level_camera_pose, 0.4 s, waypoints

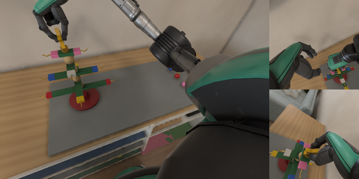R -244 218 411, 0 100 -1, -99 0 -17, 8, tips 16 33 124, 24 53 125, 6 58 125, -10 40 62, -21 39 56. L -303 2 387, 19 98 9, 40 1 -92, 42, tips 15 -18 124, 24 -75 125, 6 -76 125, -10 -40 66, -21 -39 60. Base. Head -40 46. Camera 579, 4 76 65, 100 -5 0
R439555353500600499401500483008t500500500i500500500m500500500r500500500l500500500 L424500347519598509540501408042t500500500i500500500m500500500r500500500l500500500 B500500500 E500500

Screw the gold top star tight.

R439554353500600500410500544000t501519494i498491496m500490496r500501496l500501497 Lr500500499
